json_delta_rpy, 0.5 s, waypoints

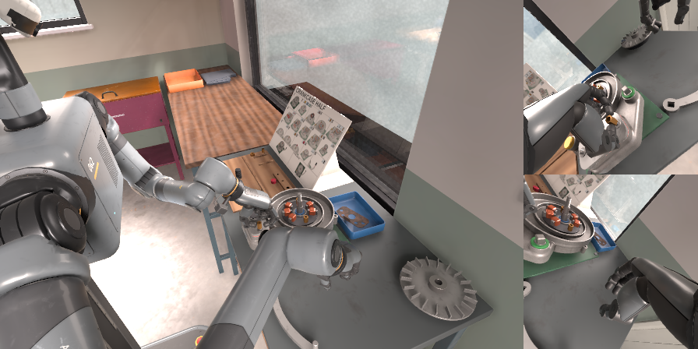R 532 -253 133, -2 -2 -100, 91 42 -2, 30, tips 17 24 124, 26 70 125, 6 70 125, -13 40 67. L 444 -10 108, -1 0 -100, -99 12 1, 7, tips 17 -29 108, 25 -62 109, 6 -44 71, -13 -40 63. Base. Camera 286 -575 702, 24 78 -58, 93 -35 -8

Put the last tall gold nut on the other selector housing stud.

{"right": {"position": {"x": 0.1, "y": 0.1, "z": 0.0}, "thumb": {"thumb_x": 0.1, "thumb_y": 0.3, "thumb_z": 0.1}, "index": {"index_x": -0.2, "index_y": -0.2, "index_z": 0.6}, "middle": {"middle_x": 0.0, "middle_y": -0.4, "middle_z": -0.2}, "ring": {"ring_x": 0.0, "ring_y": -0.1, "ring_z": 0.6}}, "left": {"position": {"x": -0.4, "y": 0.8, "z": 7.8}, "grip": 0.06, "thumb": {"thumb_x": 0.0, "thumb_y": -0.7, "thumb_z": -0.1}, "index": {"index_x": -0.4, "index_y": -0.3, "index_z": 0.0}, "middle": {"middle_x": 0.0, "middle_y": -0.1, "middle_z": 3.7}, "ring": {"ring_x": 0.1, "ring_y": 0.2, "ring_z": 3.8}}}
